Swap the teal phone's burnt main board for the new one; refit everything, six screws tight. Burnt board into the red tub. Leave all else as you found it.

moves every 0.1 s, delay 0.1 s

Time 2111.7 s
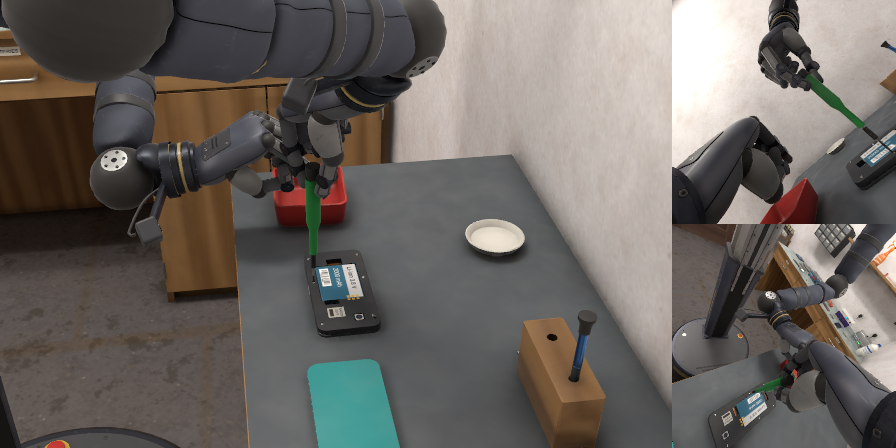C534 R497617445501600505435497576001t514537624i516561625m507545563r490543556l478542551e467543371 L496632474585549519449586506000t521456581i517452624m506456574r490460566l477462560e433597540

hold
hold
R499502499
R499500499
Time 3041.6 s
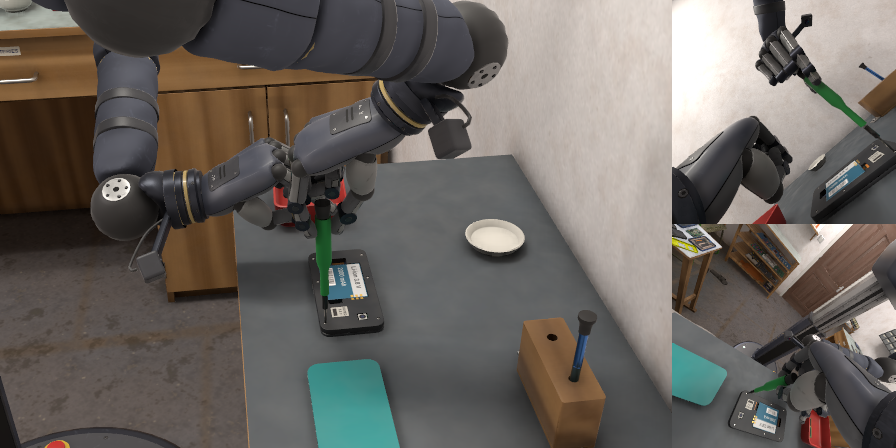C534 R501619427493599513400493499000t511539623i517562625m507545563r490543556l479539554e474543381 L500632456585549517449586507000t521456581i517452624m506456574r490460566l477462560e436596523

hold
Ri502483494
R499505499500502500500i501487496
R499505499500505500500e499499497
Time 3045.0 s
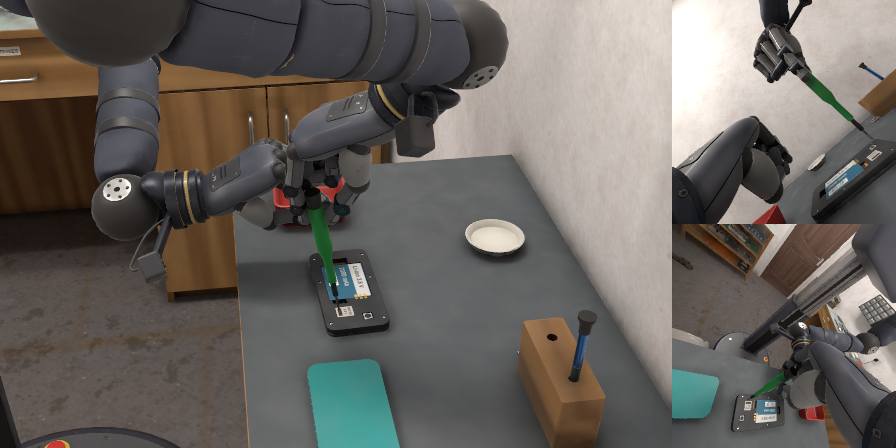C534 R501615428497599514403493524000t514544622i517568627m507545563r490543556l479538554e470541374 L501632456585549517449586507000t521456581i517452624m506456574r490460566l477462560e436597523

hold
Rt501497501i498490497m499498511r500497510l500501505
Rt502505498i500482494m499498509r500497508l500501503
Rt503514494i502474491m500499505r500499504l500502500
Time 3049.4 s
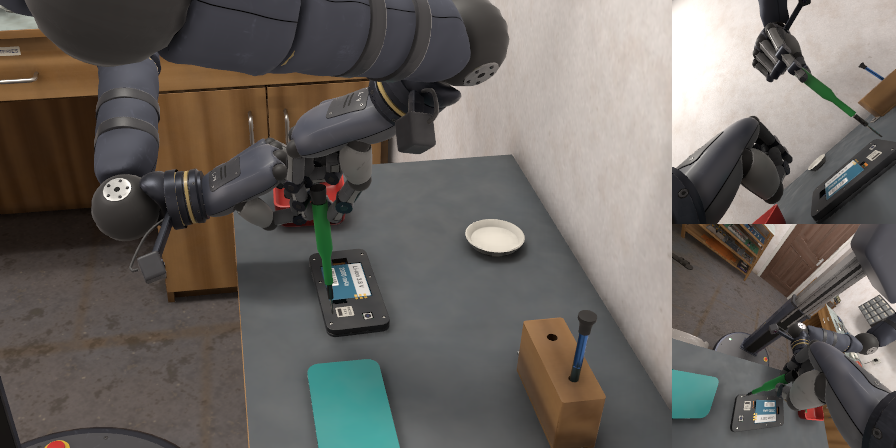C534 R501615428497599514403493524000t514541623i515565626m506545563r490542556l478542551e470541374 L501632456585549517449586507000t521456581i517452624m506456574r490460566l477462560e436597523

hold
Rt503521490
hold
hold
hold
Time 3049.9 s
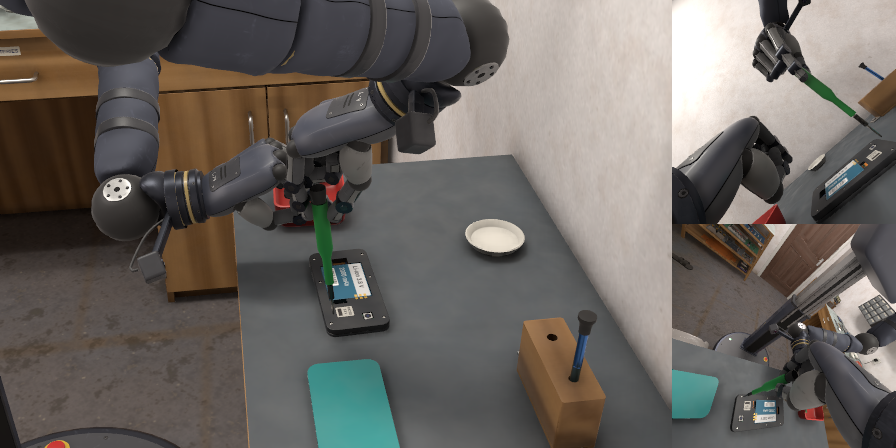C534 R501615428497599514403493524000t513541623i515565626m506545563r490542556l478542551e470541374 L501632456585549517449586507000t521456581i517452624m506456574r490460566l477462560e436597523

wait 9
Rt502522490
hold
hold
hold
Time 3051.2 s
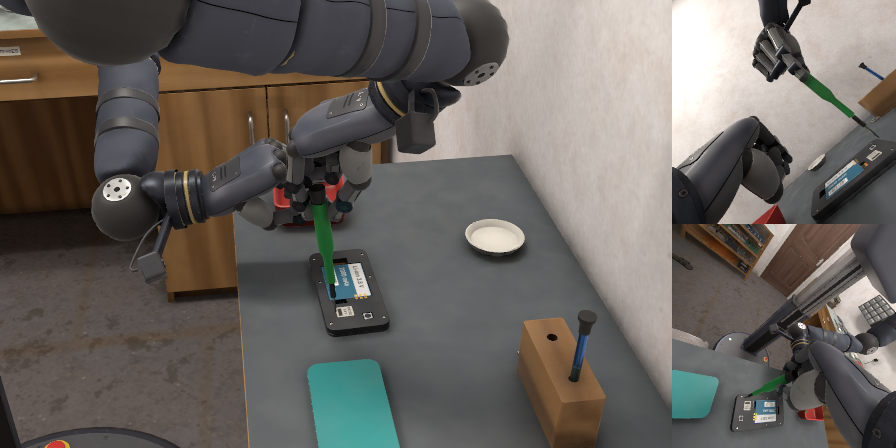C534 R501615428497599514403493524000t512541623i515565626m506545563r490542556l478542551e470541374 L501632456585549517449586507000t521456581i517452624m506456574r490460566l477462560e436597523

hold
hold
hold
hold
hold
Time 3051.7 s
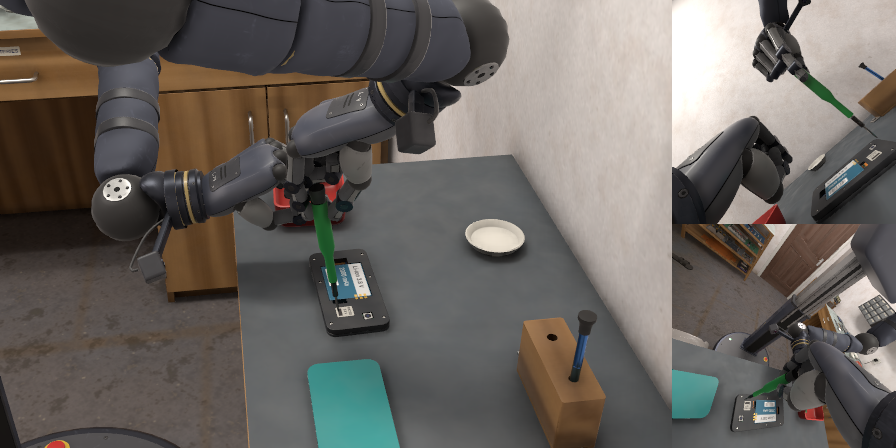C534 R501615428497599514403493524000t511542623i515565626m506545563r490542556l478542551e470541374 L501632456585549517449586507000t521456581i517452624m506456574r490460566l477462560e436597523

hold
hold
hold
hold
hold
Rt505522490
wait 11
Rt506522490i503478493
hold
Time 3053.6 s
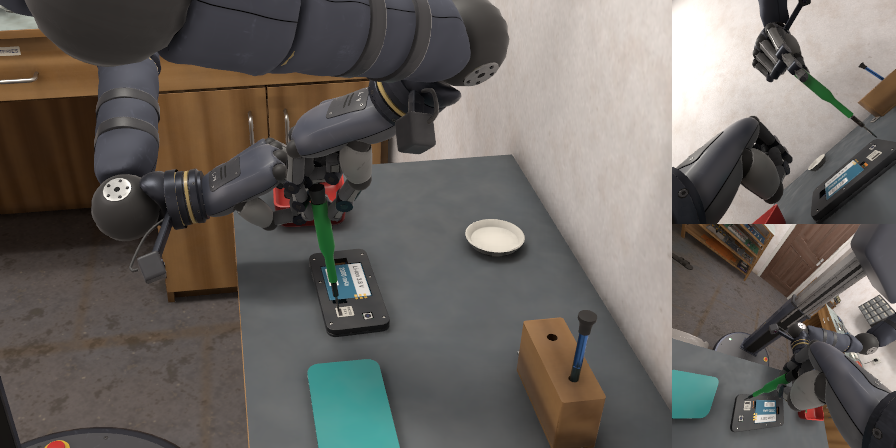C534 R501615428497599514403493524000t511542623i516565626m506545563r490542556l478542551e470541374 L501632456585549517449586507000t521456581i517452624m506456574r490460566l477462560e436597523

hold
Rt506523489i503477492
hold
hold
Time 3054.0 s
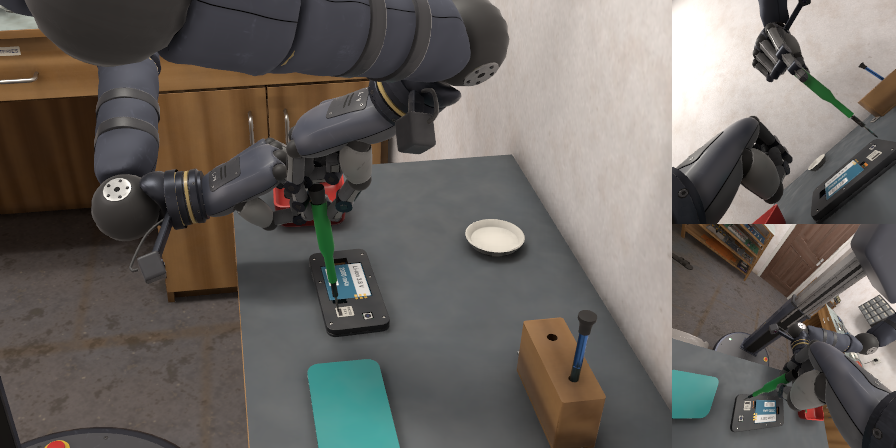C534 R501615428497599514403493524000t512542623i515566626m506545563r490542556l478542551e470541374 L501632456585549517449586507000t521456581i517452624m506456574r490460566l477462560e436597523

hold
hold
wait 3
Rt504522490
hold
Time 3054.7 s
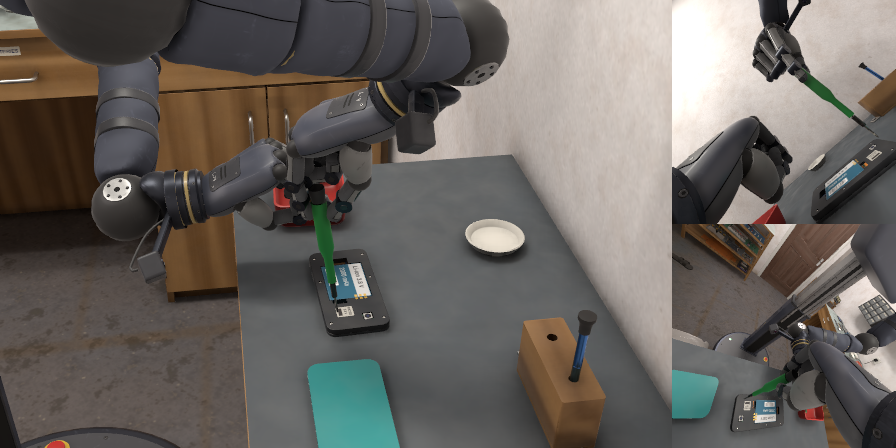C534 R501615428497599514403493524000t513542623i515566626m506545563r490542556l478542551e470541374 L501632456585549517449586507000t521456581i517452624m506456574r490460566l477462560e436597523

hold
hold
hold
hold
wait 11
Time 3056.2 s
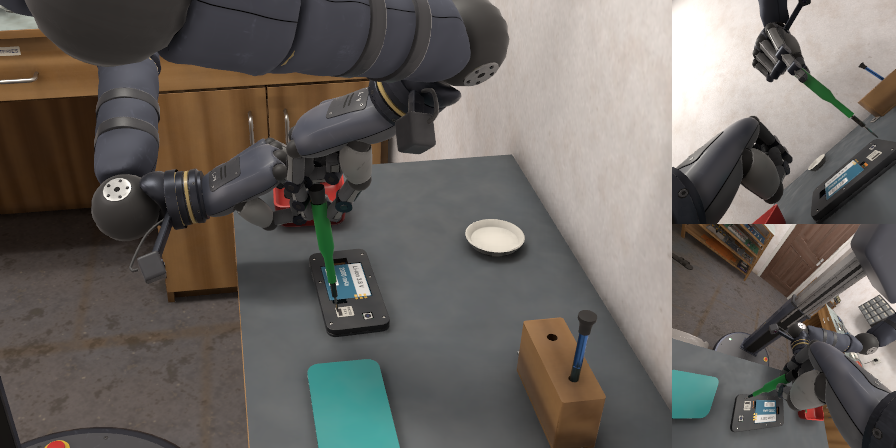C534 R501615428497599514403493524000t512542623i515566626m506545563r490542556l478542551e470541374 L501632456585549517449586507000t521456581i517452624m506456574r490460566l477462560e436597523

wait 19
Rt503522490i504476492
hold
hold
hold
hold
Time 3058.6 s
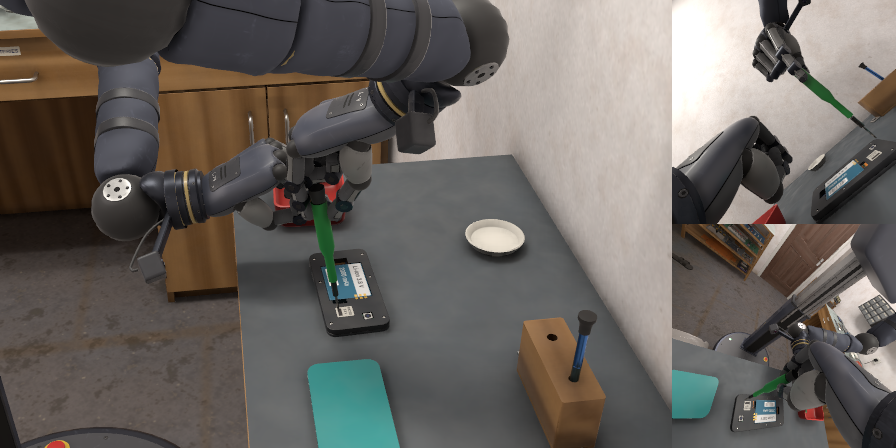C534 R501615428497599514403493524000t511542623i515565626m506545563r490542556l478542551e470541374 L501632456585549517449586507000t521456581i517452624m506456574r490460566l477462560e436597523

hold
hold
hold
hold
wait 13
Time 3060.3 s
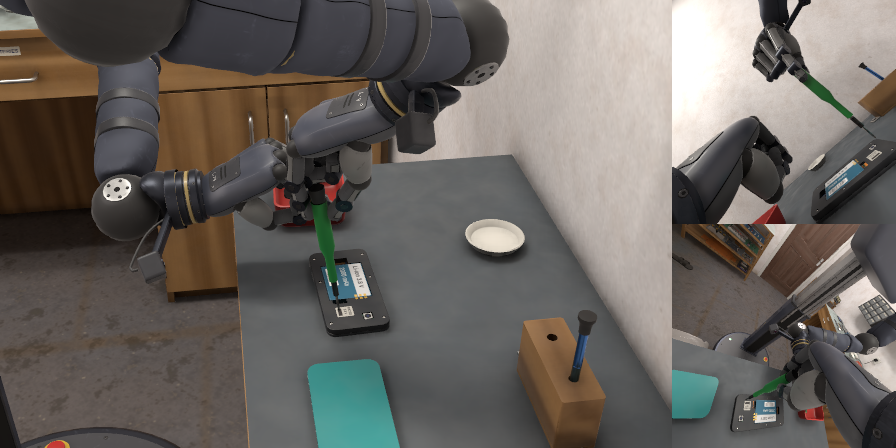C534 R501615428497599514403493524000t511542623i515565626m506545563r490542556l478542551e470541374 L501632456585549517449586507000t521456581i517452624m506456574r490460566l477462560e436597523

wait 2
Rl501499501
Ri503485496
Rl501498502
Rt505522490
Rt505520490
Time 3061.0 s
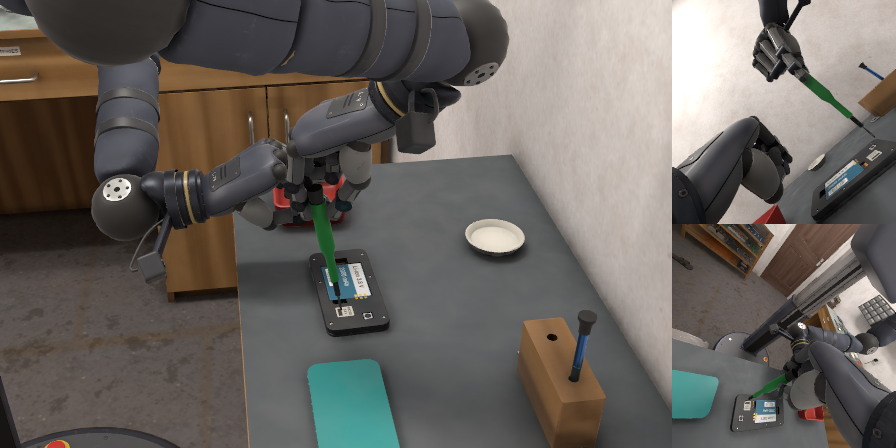C534 R501615428497599514403493524000t511543622i516567627m506545563r490543556l479541552e470541374 L501632456585549517449586507000t521456581i517452624m506456574r490460566l477462560e436597523

Rl501499501
Rt505518491i501488497l502499501
hold
hold
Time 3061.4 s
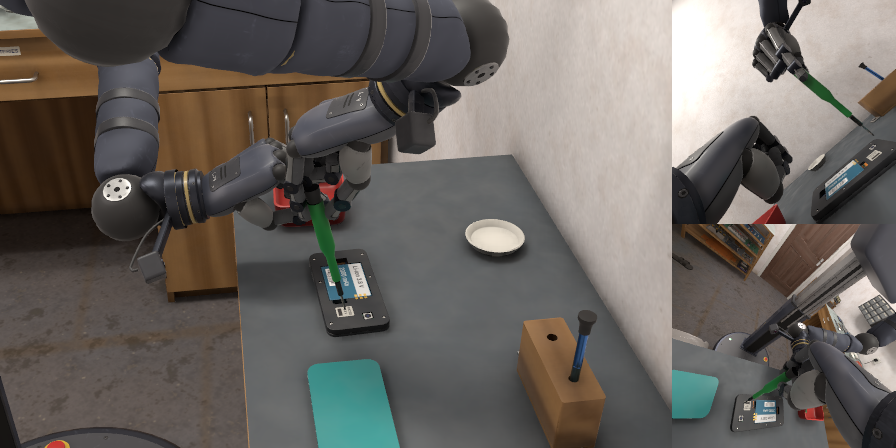C534 R501615428497599514403493524000t512545622i516569627m506545563r490543556l479539553e470541374 L501632456585549517449586507000t521456581i517452624m506456574r490460566l477462560e436597523

Rl500499501
hold
Ri501488498
hold
